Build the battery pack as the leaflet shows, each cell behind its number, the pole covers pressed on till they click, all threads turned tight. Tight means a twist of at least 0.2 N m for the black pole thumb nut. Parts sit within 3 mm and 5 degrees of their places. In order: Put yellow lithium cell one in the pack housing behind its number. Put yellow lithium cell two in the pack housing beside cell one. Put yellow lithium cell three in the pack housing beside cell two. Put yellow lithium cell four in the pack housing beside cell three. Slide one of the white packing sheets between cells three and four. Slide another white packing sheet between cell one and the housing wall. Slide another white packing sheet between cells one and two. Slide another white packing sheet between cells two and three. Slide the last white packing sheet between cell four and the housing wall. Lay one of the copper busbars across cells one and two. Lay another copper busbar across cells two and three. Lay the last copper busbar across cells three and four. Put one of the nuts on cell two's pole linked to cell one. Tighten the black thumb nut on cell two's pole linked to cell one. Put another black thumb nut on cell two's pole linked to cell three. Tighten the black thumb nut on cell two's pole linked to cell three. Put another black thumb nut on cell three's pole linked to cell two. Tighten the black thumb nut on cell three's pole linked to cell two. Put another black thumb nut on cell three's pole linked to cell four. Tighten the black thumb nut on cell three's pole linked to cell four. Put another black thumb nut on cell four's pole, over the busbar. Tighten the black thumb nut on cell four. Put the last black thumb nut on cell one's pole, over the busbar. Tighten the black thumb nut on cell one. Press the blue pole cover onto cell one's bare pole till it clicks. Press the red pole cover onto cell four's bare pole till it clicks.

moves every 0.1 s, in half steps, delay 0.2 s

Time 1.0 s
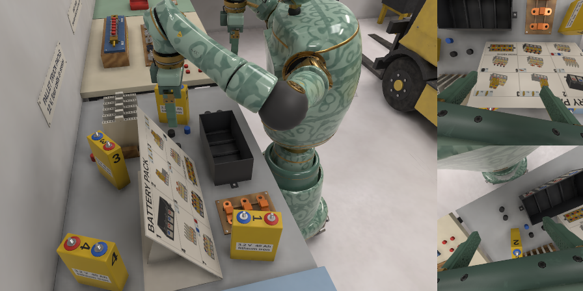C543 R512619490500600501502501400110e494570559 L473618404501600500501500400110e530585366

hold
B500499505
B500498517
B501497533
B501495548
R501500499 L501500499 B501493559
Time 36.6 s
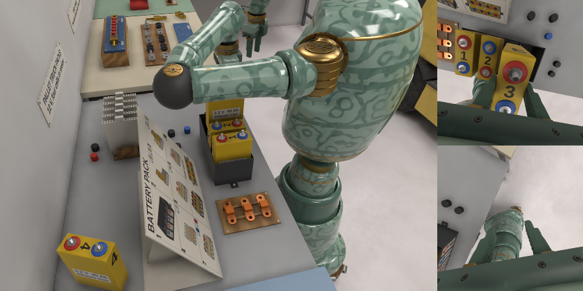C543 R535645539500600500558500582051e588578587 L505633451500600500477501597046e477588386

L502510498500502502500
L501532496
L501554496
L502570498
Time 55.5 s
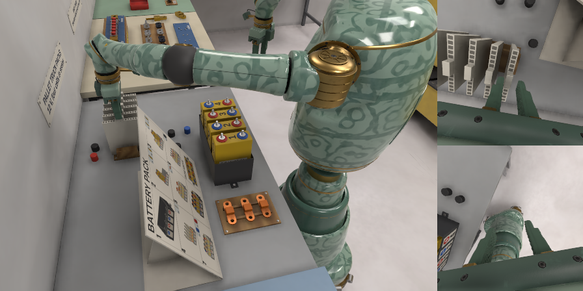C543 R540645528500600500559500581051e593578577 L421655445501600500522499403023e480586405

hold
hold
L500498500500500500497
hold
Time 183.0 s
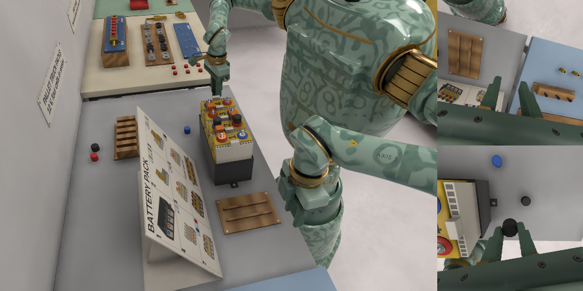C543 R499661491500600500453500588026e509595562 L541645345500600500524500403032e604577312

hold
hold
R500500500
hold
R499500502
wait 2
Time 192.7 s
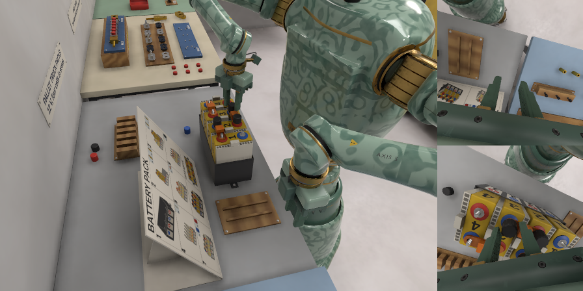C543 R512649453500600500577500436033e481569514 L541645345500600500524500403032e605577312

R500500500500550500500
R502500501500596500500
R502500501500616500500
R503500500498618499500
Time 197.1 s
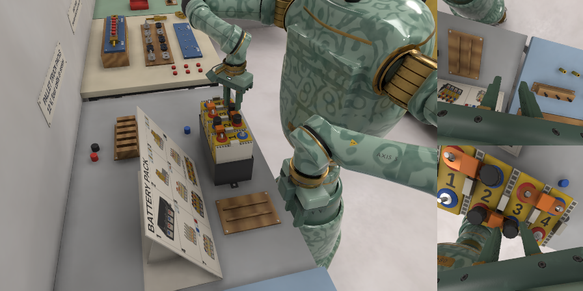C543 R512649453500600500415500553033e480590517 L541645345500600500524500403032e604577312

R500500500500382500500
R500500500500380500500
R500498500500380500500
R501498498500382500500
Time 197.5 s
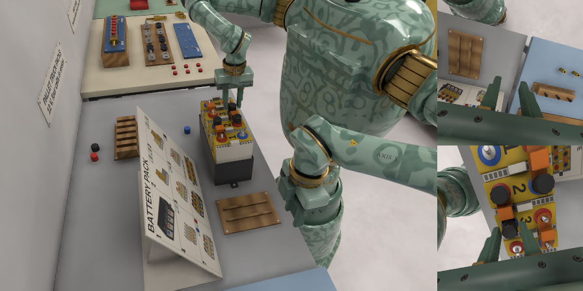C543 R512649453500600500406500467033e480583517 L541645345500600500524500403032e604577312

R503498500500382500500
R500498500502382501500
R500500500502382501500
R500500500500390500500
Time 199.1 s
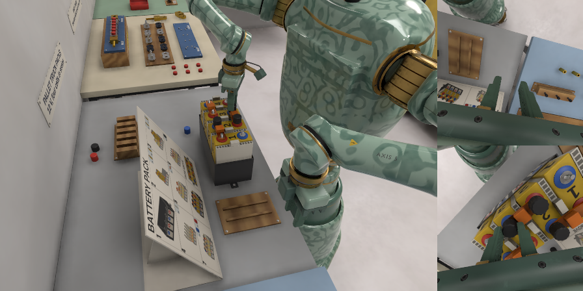C543 R512649453500600501463500407026e480577516 L541645345500600500524500403032e604577312

R501498498497618500500
R500498497497618500500
R500498497497618500500
R500498497497620500500
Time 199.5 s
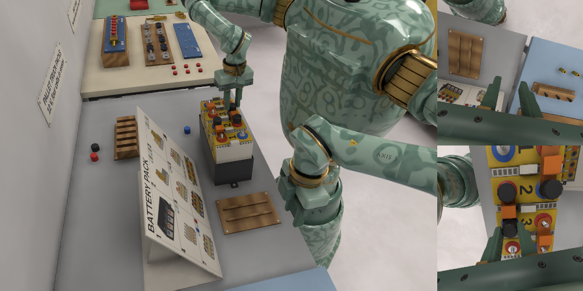C543 R512649453500600501404500472026e480584517 L541645345500600500524500403032e605577312

R500498497497620500500
R500498497498618499500
R500498497498618499500
R498498499499620502500
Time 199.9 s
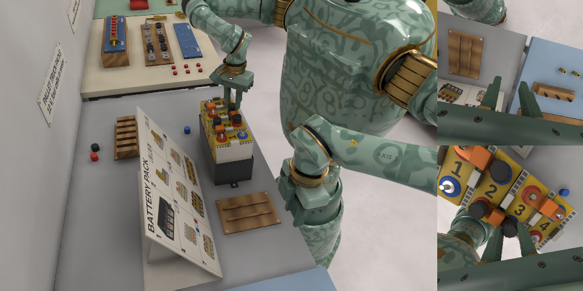C543 R512649453500600500418500558026e480591518 L541645345500600500524500403032e605577312

R498498499499620502500
R498498499497618500500
R498498499497618500500
R498498499499620502500
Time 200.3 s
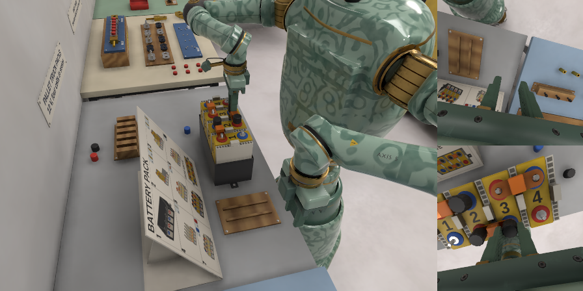C543 R512649453500600501494500600026e481599518 L542645345500600500524500403032e605577312

R500498500499620502500
R500498500497618500500
R499498502497610500500
R499498502499568502500
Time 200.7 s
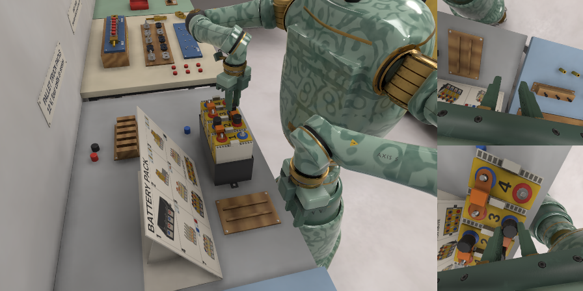C543 R512649453500600501575500567026e482607517 L542645345500600500524500403032e605577312

R500498500500524500500
hold
hold
R500498500500450500510
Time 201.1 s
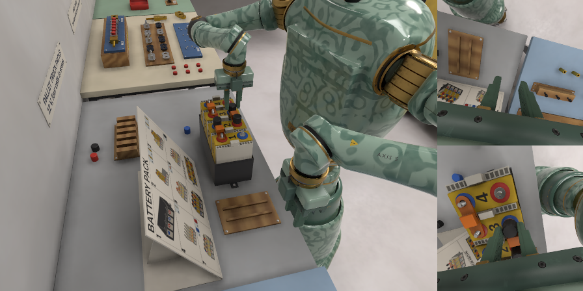C543 R512649453500600500598500520026e484612517 L541645345500600500524500403032e605577312

R500498500500400500507
R502500501500382500500
R502500501500382500500
R502498501500382500500
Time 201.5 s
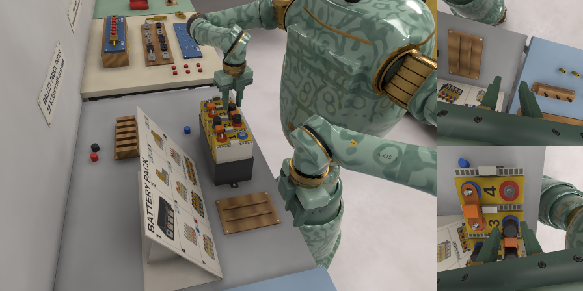C543 R512649453500600500584500553036e483608517 L541645345500600500524500403032e604577312

R500498500500382500500
R500498500500380500500
R500498500500382500500
R500500500499382502500
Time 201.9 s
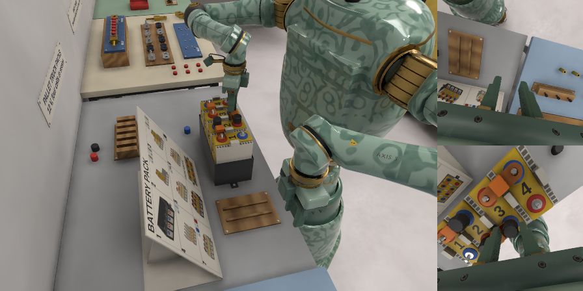C543 R512649453501600500511500599033e481600518 L541645345500600500524500403032e604577312

R500500500499382502500
R502498501502382501500
R502498501502382501500
R500498500500382500500
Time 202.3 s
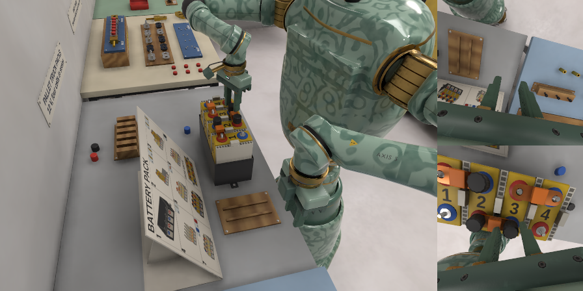C543 R512649453500600500429500570033e480592518 L541645345500600500524500403032e604577312

R500498500500380500500
R500498500500380500500
R501498498500382500500
R501498498502382501500
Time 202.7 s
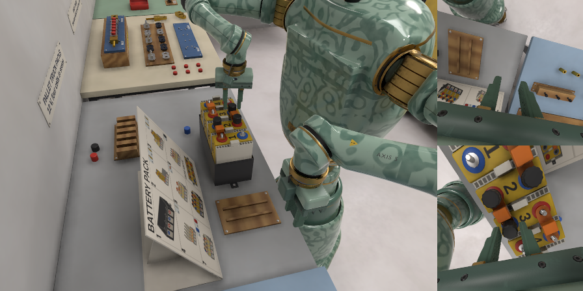C543 R512649453500600500401500488033e480585517 L541645345500600500524500403032e604577312

R500500500502382501500
R500500500500382500500
R500498500500382500500
R502498501502380501500
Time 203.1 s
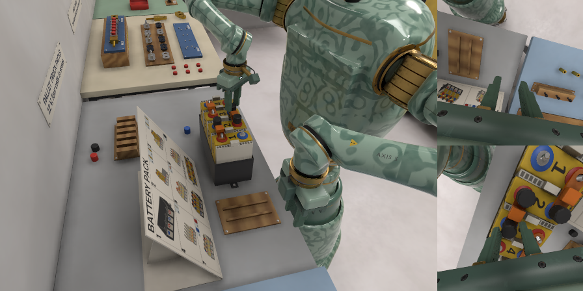C543 R512649453499600500447500415033e480578515 L541645345500600500524500403032e604577312

R502498501502390501500
R501498498500432500500
R500500500500476500500
hold
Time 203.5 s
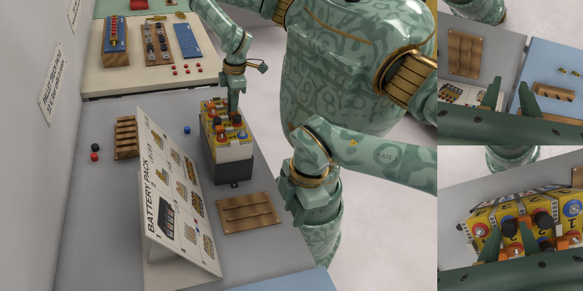C543 R512649453499600500531500405033e480572514 L541645345500600500524500403032e604577312

hold
R500498500500550500467
R502498501498600499500
R501500498498618499500
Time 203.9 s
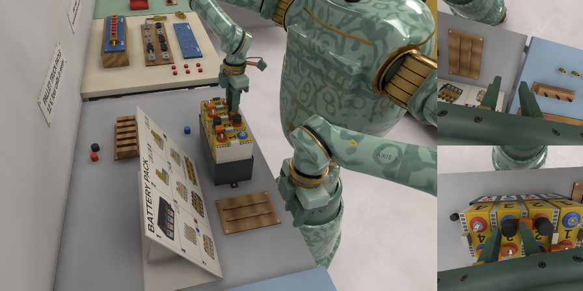C543 R512649453500600500541500409033e480572514 L541645345500600500524500403032e604577312

R501500498498618499500
R501500498498618499500e499524504
R501500498498620499500
R502500497497620500500
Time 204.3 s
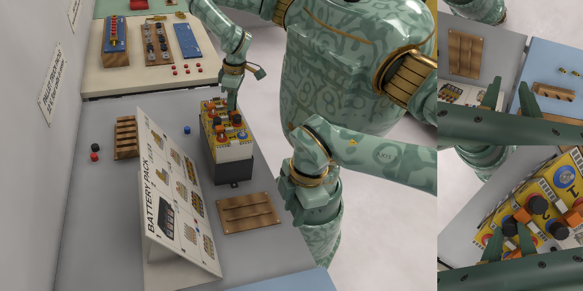C543 R512649453500600501462500407026e480577516 L541645345500600500524500403032e604577312

R502500497497620500500
R501500496497620500500
R500500497497620500500
R500500497497618500500
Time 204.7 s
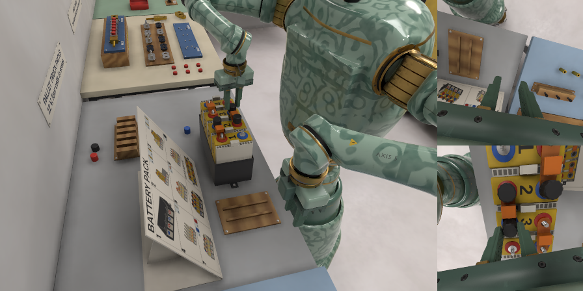C543 R512649453500600501404500472026e479583516 L541645345500600500524500403032e605577312

R500500497497618500500
R500500497497620500500
R500500497497620500500
R500500497497618500500
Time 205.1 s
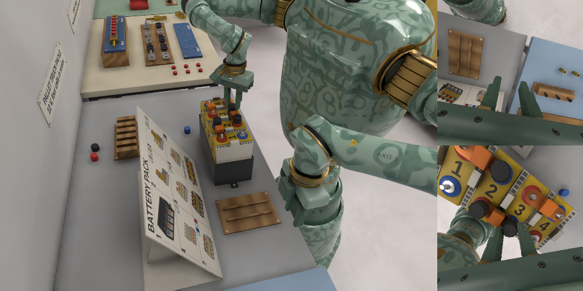C543 R512649453500600501418500557026e480590517 L542645345500600500524500403032e605577312

R500500497497618500500
R498500499497620500500
R498500499498622499500
R501500498500622500500
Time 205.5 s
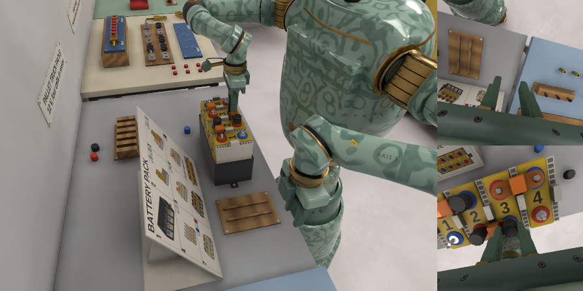C543 R512649453500600500493500600026e480598518 L541645345500600500524500403032e605577312

R501500498500618500500
R501500498499592502500
R500500500499564502500
R500500500500534500500
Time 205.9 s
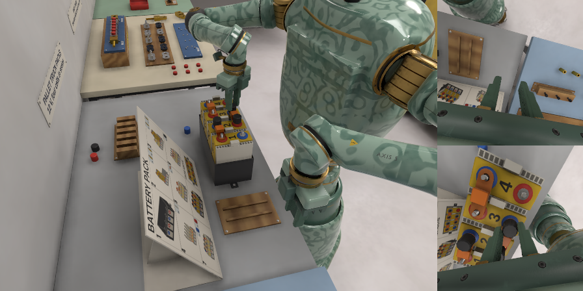C543 R512649453500600500573500569027e482606517 L541645345500600500524500403032e605577312

hold
hold
R500500500500502500510
hold
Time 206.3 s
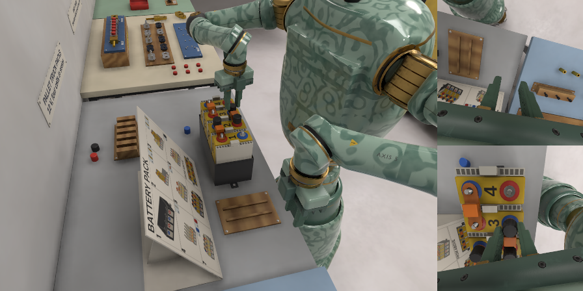C543 R512649453500600500589500545026e482608517 L541645345500600500524500403032e605577312

hold
hold
R500496500
R496476499
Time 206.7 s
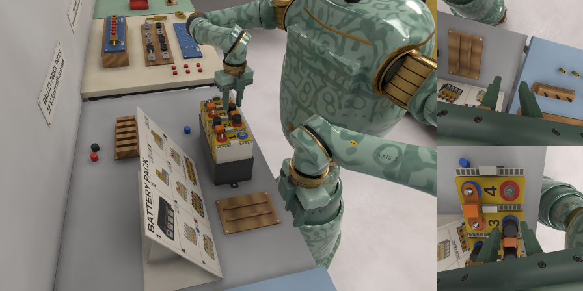C543 R512649453500600500589500545036e483608517 L541645345500600500524500403032e605577312

R487458497498502499500
R460464489496504499500
R428480481494506498500
R402494476491508498500
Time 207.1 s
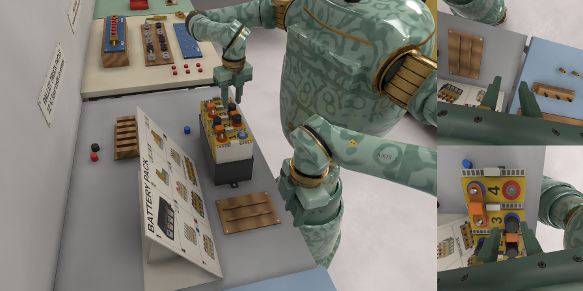C543 R511644452500600499590500544036e482606517 L541645345500600500524500403032e605577312

R384500469491510498500
R378504467490512497500
R375504468488512499500
R375506468490510500500
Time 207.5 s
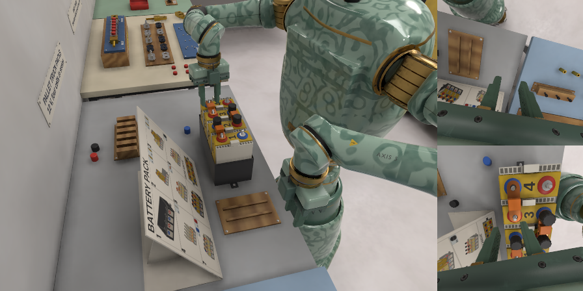C543 R491642447502600494592500539036e482603520 L541645345500600500524500403032e605577312

R375508468490510500500
R376508466488512499500
R381510467488512499500
R401516473493508499500
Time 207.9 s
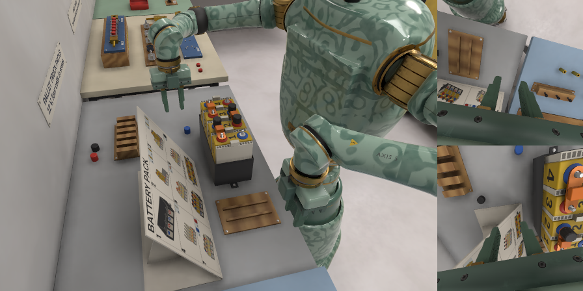C543 R467643440504599488595500532036e481603515 L541645345500600500524500403032e605577312

R428528481494506501500
R460552489
R485574496499502502500
R496586499
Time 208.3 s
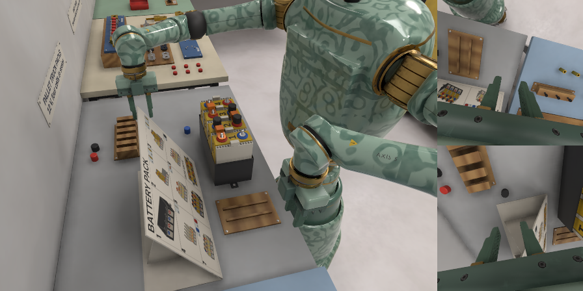C543 R442648434506598481597499525036e479603504 L541645345500600500524500403032e604577312

R500588500
R500588500
R502586501
R502574501
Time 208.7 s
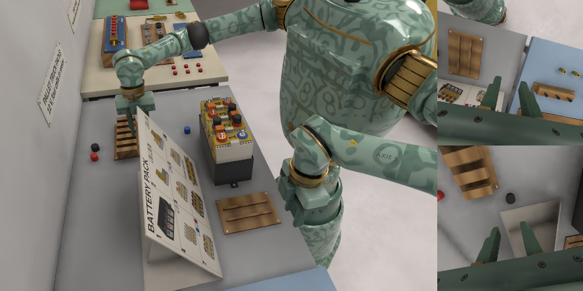C543 R440665433506598480597499524036e481611502 L541645345500600500524500403032e605577312

R500558500
R500532500
R502510501
hold
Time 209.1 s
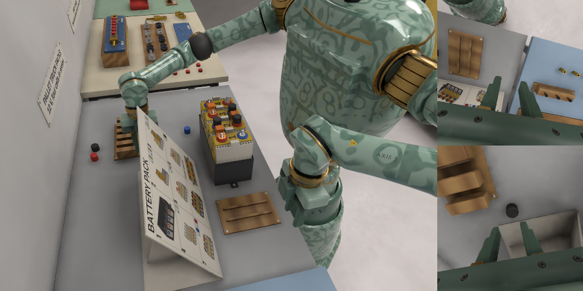C543 R440682433506598480597499524036e484619499 L541645345500600500524500403032e605577312

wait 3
R500498500
R500496500
hold
hold
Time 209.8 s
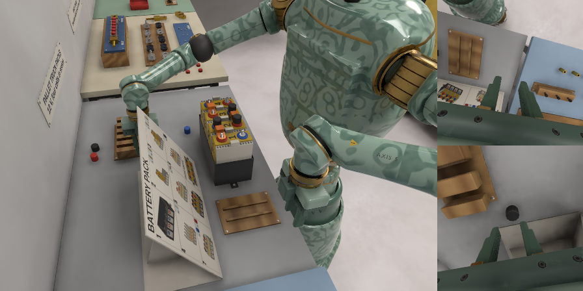C543 R440683433505598480597500524036e485619498 L541645345500600500524500403032e605577312

hold
R507520508
R513540513
R510546510
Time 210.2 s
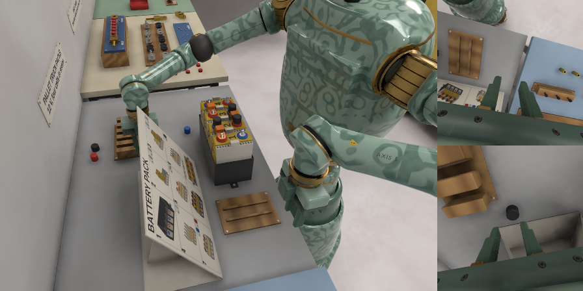C543 R440683433505598480597500524036e485619498 L541645345500600500524500403032e605577312

R503540505
R502524501
hold
hold
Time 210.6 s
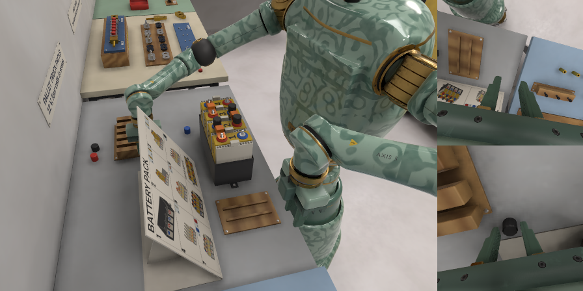C543 R442692435505598480597500524036e487624499 L541645345500600500524500403032e605577312

hold
R502500501500500500464
hold
R500498500
hold
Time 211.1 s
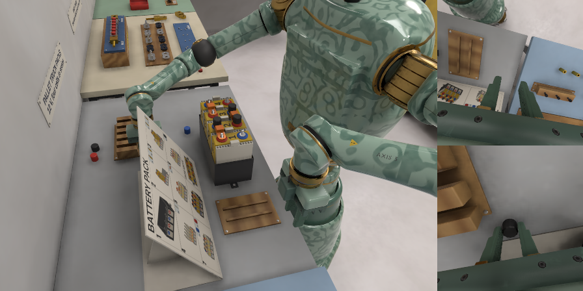C543 R442693435505598480597500524026e487624499 L541645345500600500524500403032e605577312

R500482500
R503452500502498501500
R503414500500494503500
R504386501499492502500
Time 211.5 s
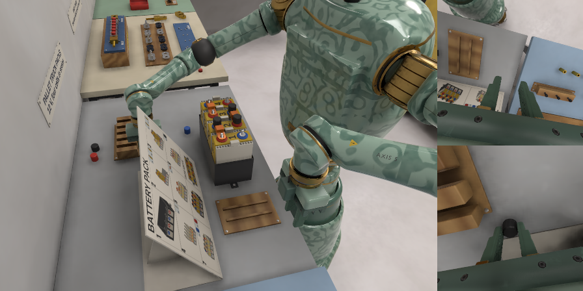C543 R442690435505598480597500524026e487623499 L541645345500600500524500403032e605577312

R506370502499490502500
R506364502500488500500e481440518
R509366502500480503500
R513374503499468507500
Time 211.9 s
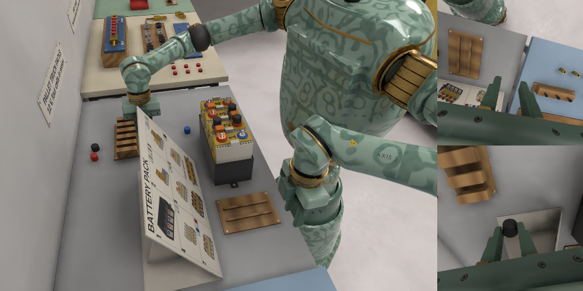C543 R443665435504598480595502530026e482613505 L541645345500600500524500403032e605577312

R522384505499448512500
R531398506499424517500
R537424509499410520500
R537460509499406520500
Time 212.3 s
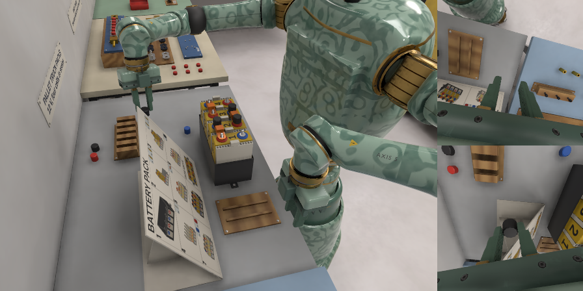C543 R446639436503598480581509558026e479600509 L541645345500600500524500403032e605577312

R535488510501402521500
R537502509501398524500
R538506510501396524500
R540506511503396522500
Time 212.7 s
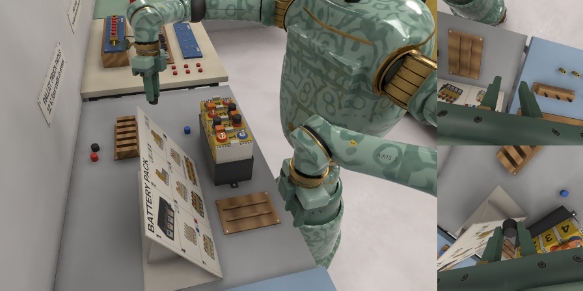C543 R454632438501598482519518597026e479591514 L541645345500600500524500403032e605577312

R540506511503396522500
R538506510503396522500
R539508508505396522500
R539508508507396523500
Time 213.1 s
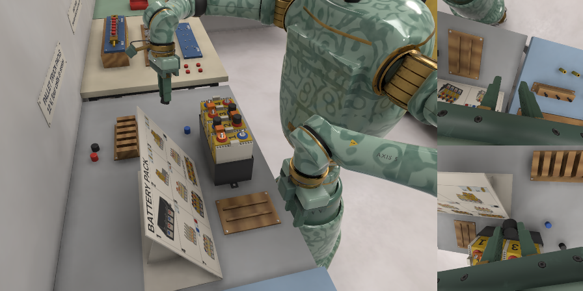C543 R462633440497598482442513580026e480588519 L541645345500600500524500403032e605577312

R538506510507396523500
R538506510507396521500
R538506510509396520500
R538506510509396520500
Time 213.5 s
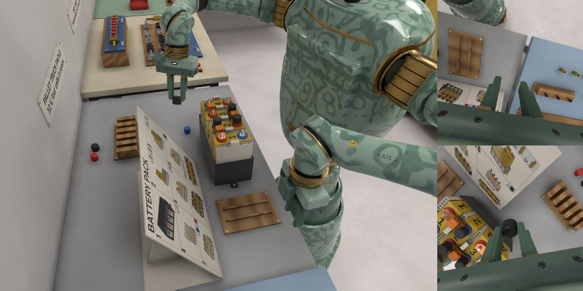C543 R471635442494598483401496515026e481585523 L541645345500600500524500403032e605577312

R541508509509396520500
R541508509511396521500
R538506510511396521500
R538506510512396520500
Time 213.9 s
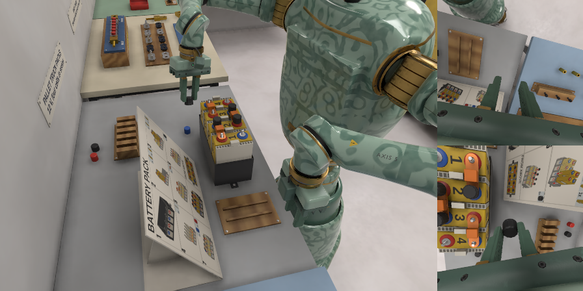C543 R479637444491598484422483440026e482582525 L541645345500600500524500403032e605577312

R538506510514396521500
R539506508514396521500
R539506508515398520500
R539508508517396521500
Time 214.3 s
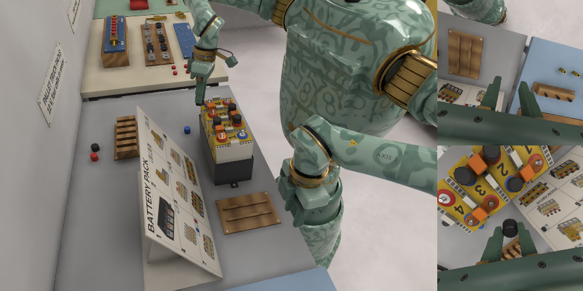C543 R488638446488598484491483402026e483578526 L541645345500600500524500403032e605577312

R534508509515408517500
R525510507511432511500
R516508505508460506500
R509504502505482504500
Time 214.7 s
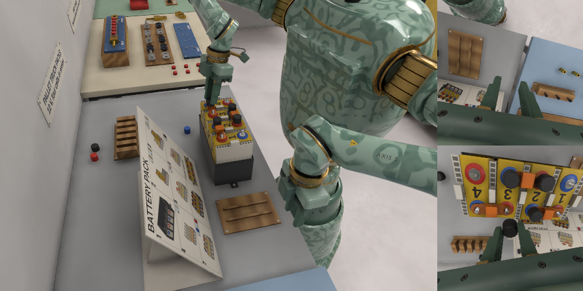C543 R495640448485598485555495416026e483574525 L541645345500600500524500403032e605577312

R502500501502496501500
hold
hold
R499518502
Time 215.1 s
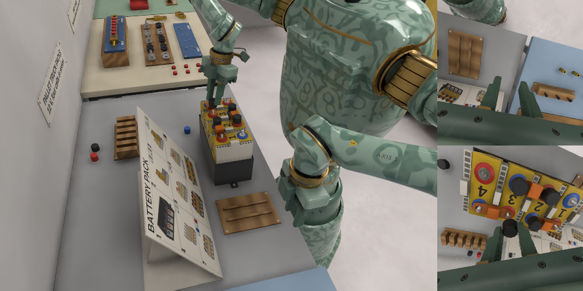C543 R497641449485598486569500428026e483573524 L541645345500600500524500403032e605577312

R500534503
R500536503
R499528502500508500500
R500518500500548500500
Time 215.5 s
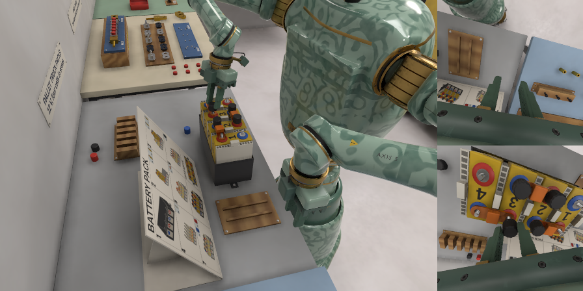C543 R497646449485598486569500428026e482575524 L541645345500600500524500403032e605577312

R500508500499590502500
R498506499498612499500
R498506499498616499500
R498506499498616499500
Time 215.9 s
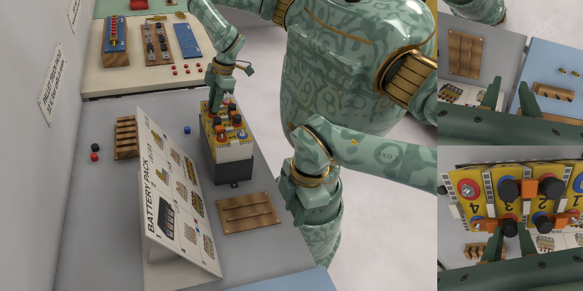C543 R497648449479598494531501405026e481577519 L542645345500600500524500403032e605577312

R500506500497616500500
R500506500497616500500
R500506500497618500500
R500506500497618500500
